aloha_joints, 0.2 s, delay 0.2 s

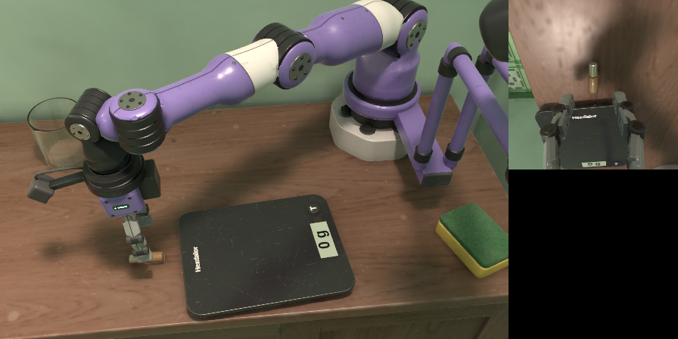R joints -36 72 21 56 93 158, 371 231 59, -10 -2 -99, 4 -100 1, 45. Camera 267 673 623, -6 -69 -72, -100 10 0
[-0.631, 1.258, 0.374, 0.970, 1.629, 2.761, 0.55]

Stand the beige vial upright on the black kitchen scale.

[-0.628, 1.286, 0.334, 1.016, 1.640, 2.762, 0.55]
